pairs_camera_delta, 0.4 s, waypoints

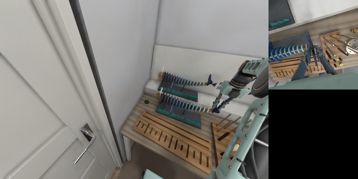R 557 114 627, 0 76 65, 89 29 -34, 19. Base. Camera 699, 0 -76 -64

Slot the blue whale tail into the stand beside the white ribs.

position x=+0 y=-51 z=-43 rotation rx=+0.0 ry=+0.0 rz=+0.0 grip=+5 | base forward=+0 left=+0 turn_left=+0.0
